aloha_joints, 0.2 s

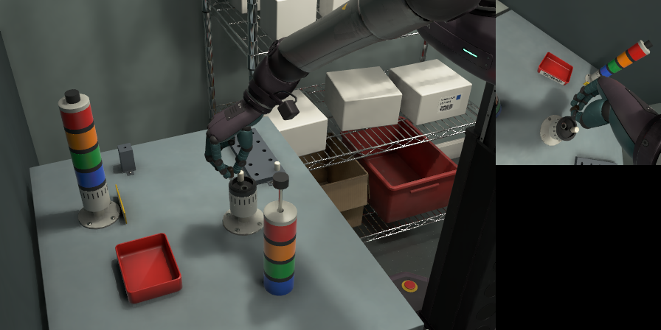R joints -37 83 -52 111 -33 -46 82, 528 -59 163, 0 0 -100, 99 -17 0, 4, tips 15 37 124, 24 56 126, 6 55 125, -10 43 56, -22 42 51. Torso joints 947. Base. Camera 803 772 833, -28 -75 -60, -93 36 -2
[-0.647, 1.446, -0.905, 1.939, -0.578, -0.801, 1.429, 0.04, 0.015, 0.037, 0.124, 0.024, 0.056, 0.126, 0.006, 0.055, 0.125, -0.010, 0.043, 0.056, -0.022, 0.042, 0.051, 0.947, 0.000, 0.000, 0.000]

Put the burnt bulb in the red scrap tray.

[-0.595, 1.456, -0.893, 1.739, -0.693, -0.701, 1.510, 0.00, 0.017, 0.047, 0.121, 0.022, 0.050, 0.124, 0.006, 0.052, 0.123, -0.010, 0.043, 0.055, -0.022, 0.042, 0.051, 0.946, 0.000, 0.000, 0.000]
